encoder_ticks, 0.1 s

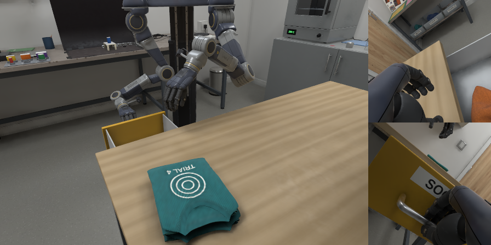R joints 76 -20 -14 85 69 -89 -115, 352 -203 682, 51 35 -79, 65 44 62, 1, tips 15 40 124, 20 55 124, 4 56 125, -12 59 121, -28 57 109. L joints 24 45 -52 95 42 -78 -2, 530 29 905, 6 -6 -100, -73 68 -9, 45, tips 15 -17 124, 21 -77 126, 4 -77 125, -12 -77 122, -27 -79 109. Torso joints 538. Base. Camera 1277 136 1255, -87 -9 -49, -9 100 -2
2918,1815,1892,3012,2834,1036,734,1,15,40,124,20,55,124,4,56,125,-12,59,121,-28,57,109,2319,2564,1457,3134,2525,1158,2028,45,15,-17,124,21,-77,126,4,-77,125,-12,-77,122,-27,-79,109,538,0,0,2048

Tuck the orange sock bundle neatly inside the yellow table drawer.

2918,1811,1893,3017,2835,1034,738,0,20,58,117,20,49,122,4,54,124,-13,55,120,-27,54,108,2301,2571,1460,3118,2519,1171,2037,45,15,-16,124,21,-77,125,4,-77,125,-12,-77,122,-27,-79,109,538,0,0,2048
